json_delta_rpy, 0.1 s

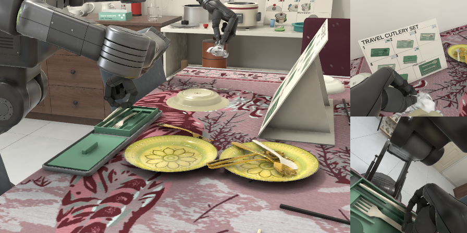R 277 -10 784, 0 1 -100, -95 30 1, 0, tips 18 36 106, 19 53 108, 6 44 64, -10 42 57, -22 41 52. L 580 153 953, -13 -41 -90, -95 30 0, 0, tips 19 -40 125, 26 -51 126, 6 -43 123, -10 -43 56, -22 -42 51. Base. Camera 479 -1302 1197, -3 95 -32, 100 3 -1

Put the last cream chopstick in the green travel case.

{"right": {"position": {"x": 1.3, "y": -1.0, "z": -2.9}, "rotation": {"roll": 0.5, "pitch": -0.3, "yaw": -0.4}}}
